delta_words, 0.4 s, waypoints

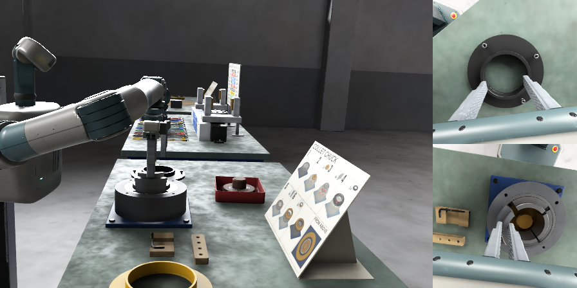R -185 363 1313, 0 100 0, -11 0 99, 14. L -227 434 1835, 0 100 0, 32 0 95, 84. Base. Camera 520, 1 20 98, 100 -5 0

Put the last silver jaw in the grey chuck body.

R left 1 down 40 away 7 tipaway 0 close 14 L down 52 away 2 ccw 1 B500500500
